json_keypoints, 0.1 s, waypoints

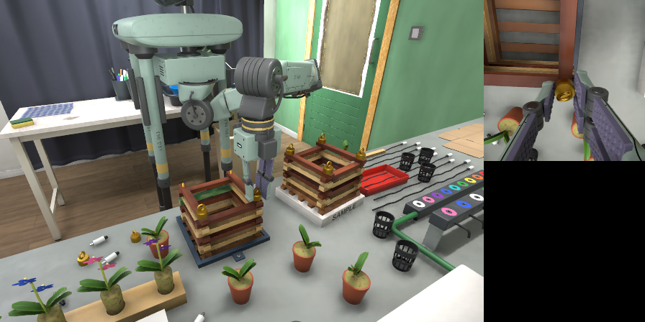R 668 -37 137, 0 -1 -100, -4 100 -1, 22. Base. Camera 1097 -298 471, -79 41 -46, 47 88 -1
{"arm": {"points": [668.0, -36.4, 256.7, 668.6, -57.9, 136.8, 666.9, -16.3, 136.6]}, "base": [0.0, 0.0, 0.000]}

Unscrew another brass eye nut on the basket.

{"arm": {"points": [668.0, -36.1, 257.2, 679.2, -48.5, 137.2, 656.4, -24.2, 137.2]}, "base": [-0.2, -0.3, -0.001]}
